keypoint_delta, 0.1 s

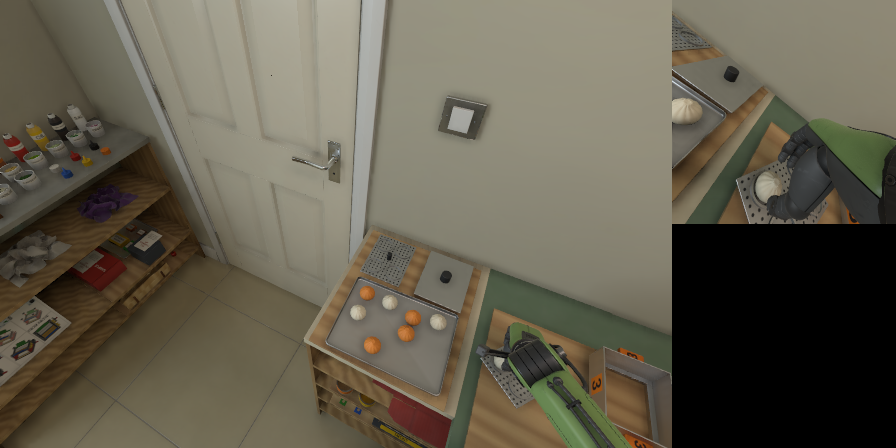R 397 758 283, 10 99 -3, 52 -2 86, 46, tips 15 17 124, 23 77 125, 6 78 125, -10 40 66. Base. Camera 822, 0 74 67, 100 0 0

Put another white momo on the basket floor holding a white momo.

R481487511500500496501499506t500500500i500500500m500500500r500500500
